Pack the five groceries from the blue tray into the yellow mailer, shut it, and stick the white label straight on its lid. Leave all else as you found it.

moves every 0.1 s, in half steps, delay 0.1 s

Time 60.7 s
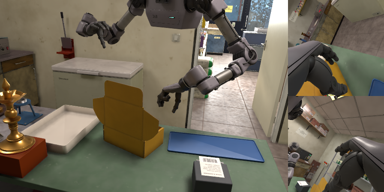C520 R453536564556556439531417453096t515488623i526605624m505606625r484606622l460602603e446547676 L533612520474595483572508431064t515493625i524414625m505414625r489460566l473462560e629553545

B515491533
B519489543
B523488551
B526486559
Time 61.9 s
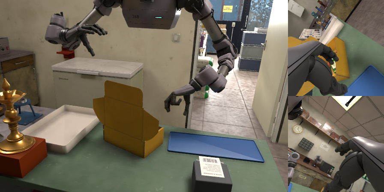C520 R453536508579556474550417474096t515488623i526605624m505606625r484606622l460602603e393547602 L544612509485595473596508475064t515493625i524414625m505414625r489460566l473462560e615553577

B538481584
R501500502 B536482579
B534482575
B532484570
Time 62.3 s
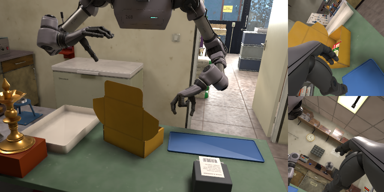C520 R463536483583556494555417487096t515488623i526605624m505606625r484606622l460602603e382547560 L551612506492595470600508499064t515493625i524414625m505414625r489460566l473462560e604553589

B529485564
B525487556
B521488548
B518490540
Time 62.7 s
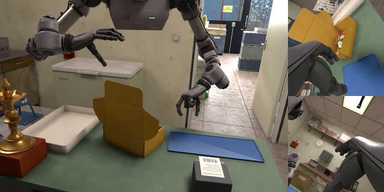C520 R474536466582556509556417497096t515488623i526605624m505606625r484606622l460602603e380547526 L557612504498595469598508517064t515493625i524414625m505414625r489460566l473462560e593553596

B513493529
B509495520
B504498510
hold
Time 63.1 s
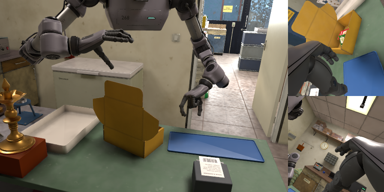C520 R481536458581556517556417503096t515488623i526605624m505606625r484606622l460602603e382547509 L560612504501595469596508526064t515493625i524414625m505414625r489460566l473462560e587553599

hold
hold
hold
hold
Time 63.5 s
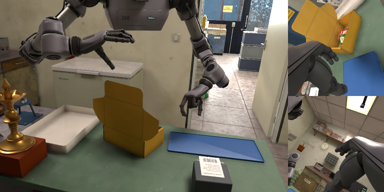C520 R482536458581556517556417503096t515488623i526605624m505606625r484606622l460602603e382547509 L560612504501595469596508527064t515493625i524414625m505414625r489460566l473462560e587553599

hold
Lt509495501i501494500m500498500
Lt536476497i502478496m500485501r500501510l500501503
Lt553452483i504462487m500462497r500486540l500498519
Lt543433464i505455477m500444483r496439552l494469542
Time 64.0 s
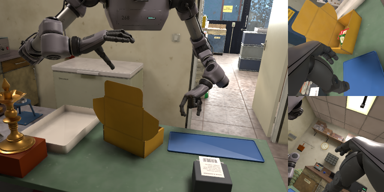C520 R482536458581556517556417503096t515488623i526605624m505606625r484606622l460602603e382547509 L560612504501595469596508527063t529486625i525406625m505409626r489461569l473463560e587553599

Lt507429455i504467478m500457481r491399519l486431533
Lt483449467m500474482r492413488l484421503
Lt481475484i501494493m500489489l489448483
Lt491493496r499488489l496481485
